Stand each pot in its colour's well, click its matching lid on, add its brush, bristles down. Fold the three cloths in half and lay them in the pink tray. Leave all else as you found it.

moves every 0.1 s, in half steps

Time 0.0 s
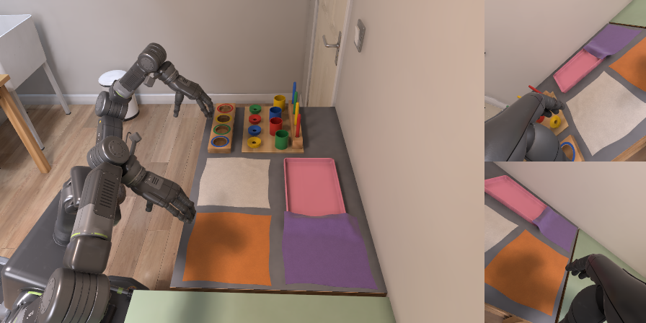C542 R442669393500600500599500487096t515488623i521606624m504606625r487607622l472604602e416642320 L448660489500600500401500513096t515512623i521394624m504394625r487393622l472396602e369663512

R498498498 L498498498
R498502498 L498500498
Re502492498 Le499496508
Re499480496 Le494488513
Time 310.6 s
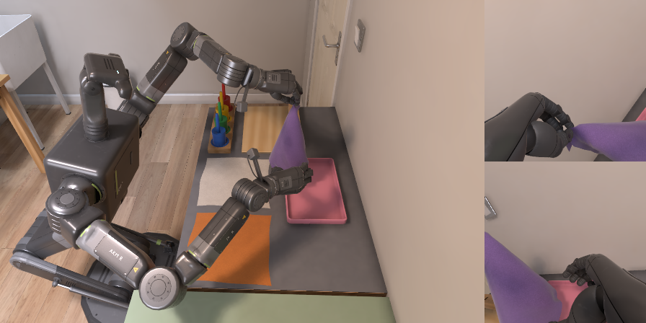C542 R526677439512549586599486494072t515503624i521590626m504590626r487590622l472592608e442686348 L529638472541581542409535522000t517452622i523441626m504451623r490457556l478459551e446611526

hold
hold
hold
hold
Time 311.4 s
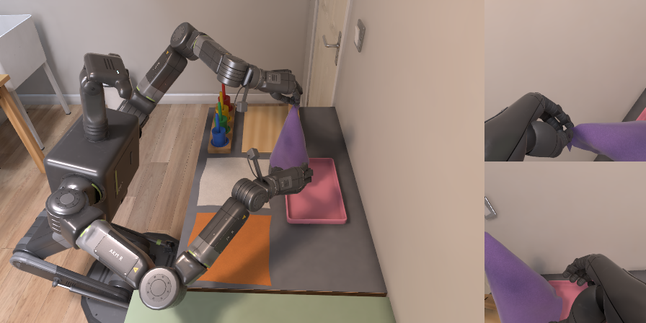C542 R526677439512549586599486494072t515503624i521590626m504590626r487590622l472592608e442686348 L529638472541581542409535522000t517452622i523441626m504451623r490457556l478459551e446611526

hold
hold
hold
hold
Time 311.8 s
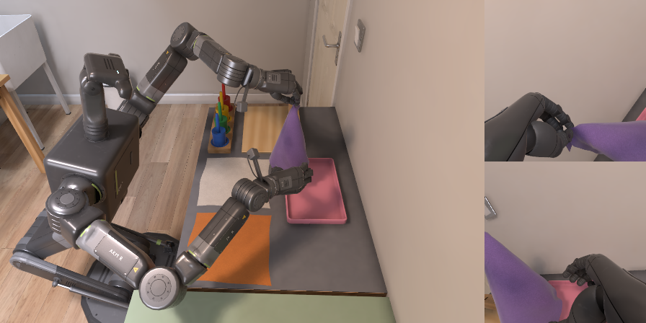C542 R526677439512549586599486494072t515503624i521590626m504590626r487590622l472592608e442686348 L529638472541581542409535522000t517452622i523441626m504451622r490457556l478459551e446611526

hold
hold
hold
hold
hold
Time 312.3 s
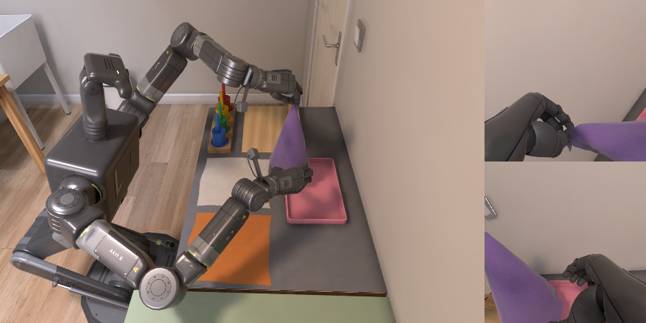C542 R526677439512549586599486494072t515503624i521590626m504590626r487590622l472592608e442686348 L529638472541581542409535522000t517452622i523441626m504451622r490457556l478459551e446611526

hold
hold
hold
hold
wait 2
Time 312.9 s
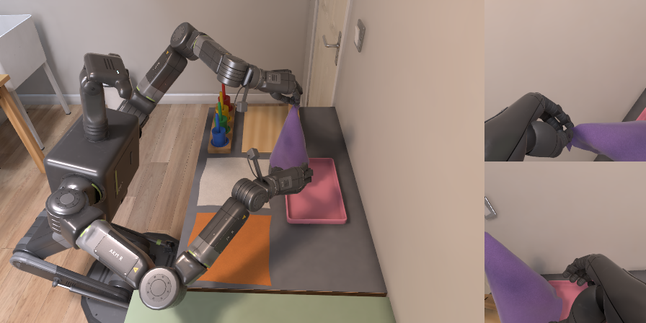C542 R526677439512549586599486494072t515503624i521590626m504590626r487590622l472592608e442686348 L529638472541581542409535522000t517452622i523441626m504451622r490457556l478459551e446611526

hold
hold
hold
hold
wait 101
